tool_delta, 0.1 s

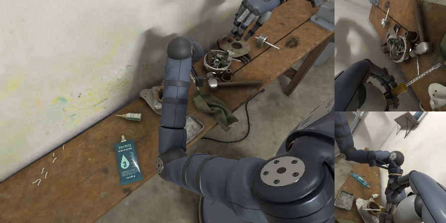R 223 488 580, -42 87 -26, -76 -49 -42, 34, tips 15 22 124, 24 71 125, 6 72 126, -10 40 66, -22 39 59. L 47 615 591, -33 86 38, -81 -5 -59, 16, tips 14 -30 124, 24 -61 126, 7 -62 125, -10 -41 61, -22 -41 55. Base. Camera 783, -3 85 53, 100 3 0

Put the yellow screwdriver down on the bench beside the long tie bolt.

R500500500500500500499t500500500i500500500r500500500l500500499 L492488512500516492485t500495499i500502499m500503499r500500500l500500500 B500500500
